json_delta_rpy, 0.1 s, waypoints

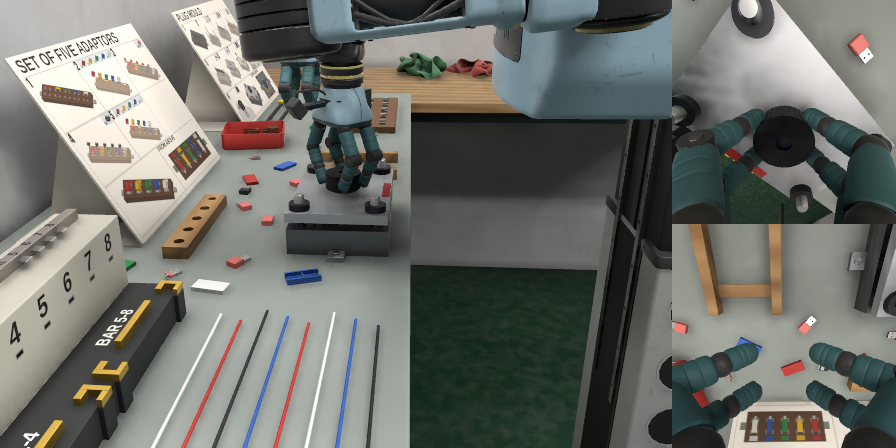R 412 -320 128, -1 1 -100, 1 100 1, 37, tips 19 -26 111, 19 26 111, -19 26 111, -19 -26 111. L 322 -99 81, 0 0 -100, 69 -73 0, 31, tips 20 23 130, 19 -24 130, -19 -24 130, -19 24 131. Base. Camera 239 819 392, 10 -92 -39, -100 -10 -2

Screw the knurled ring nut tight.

{"right": {"position": {"x": -0.6, "y": 1.0, "z": -0.2}, "rotation": {"roll": -0.1, "pitch": 0.0, "yaw": 0.0}, "grip": 0.32, "thumb": {"thumb_x": 0.0, "thumb_y": 0.5, "thumb_z": 0.1}, "index": {"index_x": 0.0, "index_y": 0.1, "index_z": 0.7}, "middle": {"middle_x": 0.0, "middle_y": 0.3, "middle_z": 0.1}, "ring": {"ring_x": 0.0, "ring_y": -0.3, "ring_z": 0.1}}, "left": {"position": {"x": -0.2, "y": 0.2, "z": 0.6}, "rotation": {"roll": 0.0, "pitch": -0.2, "yaw": -0.7}, "grip": 0.34, "thumb": {"thumb_x": 0.1, "thumb_y": 4.6, "thumb_z": 0.3}, "index": {"index_x": 0.0, "index_y": -5.0, "index_z": 0.3}, "middle": {"middle_x": 0.0, "middle_y": -4.8, "middle_z": 0.2}, "ring": {"ring_x": 0.0, "ring_y": 5.0, "ring_z": 0.2}}, "base": {"forward": -0.1, "left": 0.2, "turn_left": 0.0}}
